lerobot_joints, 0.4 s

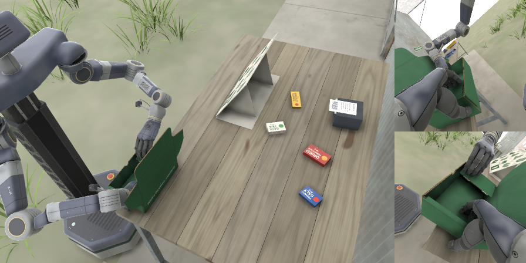R joints 34 58 -72 75 86 -81 -57, 480 -81 839, -9 -3 -100, -2 100 -3, 79, tips 15 1 125, 21 93 126, 3 98 124, -13 89 122, -28 91 109. L joints 68 56 -89 96 110 -68 -71, 411 119 885, 2 -37 -93, -4 93 -37, 65, tips 15 -7 124, 21 -87 125, 4 -87 125, -12 -87 122, -28 -89 109. Torso joints 550. Base. Camera 1052 -436 1922, -35 54 -76, 89 45 -9
{"right_j1.pos": 34.1, "right_j2.pos": 57.5, "right_j3.pos": -72.3, "right_j4.pos": 74.9, "right_j5.pos": 86.1, "right_j6.pos": -80.9, "right_j7.pos": -56.8, "right_grip.pos": 82, "right_thumb_x.pos": 15.3, "right_thumb_y.pos": 1.4, "right_thumb_z.pos": 124.7, "right_index_x.pos": 20.8, "right_index_y.pos": 93.0, "right_index_z.pos": 125.6, "right_middle_x.pos": 3.4, "right_middle_y.pos": 97.7, "right_middle_z.pos": 123.8, "right_ring_x.pos": -12.6, "right_ring_y.pos": 88.8, "right_ring_z.pos": 121.8, "right_little_x.pos": -27.6, "right_little_y.pos": 91.2, "right_little_z.pos": 108.5, "left_j1.pos": 68.2, "left_j2.pos": 56.0, "left_j3.pos": -88.9, "left_j4.pos": 96.1, "left_j5.pos": 110.0, "left_j6.pos": -67.6, "left_j7.pos": -70.5, "left_grip.pos": 67, "left_thumb_x.pos": 15.2, "left_thumb_y.pos": -7.0, "left_thumb_z.pos": 124.4, "left_index_x.pos": 21.0, "left_index_y.pos": -86.6, "left_index_z.pos": 125.4, "left_middle_x.pos": 4.2, "left_middle_y.pos": -86.8, "left_middle_z.pos": 125.1, "left_ring_x.pos": -12.3, "left_ring_y.pos": -87.4, "left_ring_z.pos": 122.0, "left_little_x.pos": -27.7, "left_little_y.pos": -89.5, "left_little_z.pos": 109.1, "t1.pos": 549.7, "forward.pos": 0.0, "left.pos": 0.0, "turn_left.pos": 0.0}

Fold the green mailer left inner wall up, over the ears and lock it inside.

{"right_j1.pos": 33.6, "right_j2.pos": 57.6, "right_j3.pos": -72.9, "right_j4.pos": 74.2, "right_j5.pos": 85.5, "right_j6.pos": -81.2, "right_j7.pos": -56.5, "right_grip.pos": 80, "right_thumb_x.pos": 15.3, "right_thumb_y.pos": 1.0, "right_thumb_z.pos": 124.8, "right_index_x.pos": 21.3, "right_index_y.pos": 92.4, "right_index_z.pos": 125.6, "right_middle_x.pos": 4.3, "right_middle_y.pos": 92.8, "right_middle_z.pos": 124.9, "right_ring_x.pos": -12.6, "right_ring_y.pos": 88.2, "right_ring_z.pos": 121.8, "right_little_x.pos": -27.6, "right_little_y.pos": 90.7, "right_little_z.pos": 108.8, "left_j1.pos": 63.7, "left_j2.pos": 58.5, "left_j3.pos": -87.5, "left_j4.pos": 92.7, "left_j5.pos": 110.1, "left_j6.pos": -69.6, "left_j7.pos": -70.8, "left_grip.pos": 60, "left_thumb_x.pos": 15.2, "left_thumb_y.pos": -12.3, "left_thumb_z.pos": 124.4, "left_index_x.pos": 21.0, "left_index_y.pos": -81.6, "left_index_z.pos": 125.4, "left_middle_x.pos": 4.4, "left_middle_y.pos": -87.1, "left_middle_z.pos": 125.3, "left_ring_x.pos": -12.3, "left_ring_y.pos": -83.4, "left_ring_z.pos": 122.0, "left_little_x.pos": -27.7, "left_little_y.pos": -84.2, "left_little_z.pos": 109.1, "t1.pos": 549.5, "forward.pos": 0.1, "left.pos": 0.1, "turn_left.pos": 0.0}
